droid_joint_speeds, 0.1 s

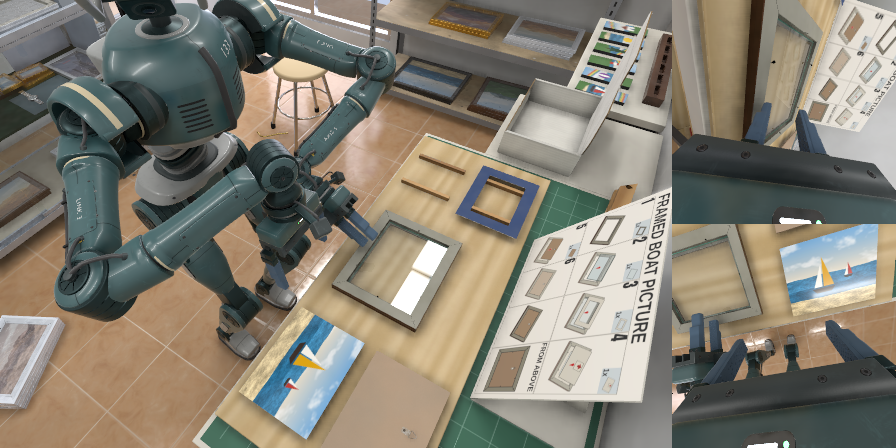R joints 79 42 -65 109 -100 106 -118, 459 -178 180, 15 0 -99, 0 -100 0, 110. L joints 83 13 -113 110 17 -90 -157, 495 1 64, 86 0 -51, 51 0 86, 35. Torso joints 407. Base. Camera 741 -495 792, -35 53 -78, 85 53 -2

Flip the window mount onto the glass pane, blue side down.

[0.01, -0.02, 0.00, 0.00, 0.00, 0.01, 0.01, 0.00, 0.24, 0.42, -0.05, 0.29, -0.11, 0.12, -0.05, 0.57, 0.001, 0.000, 0.000, 0.00]
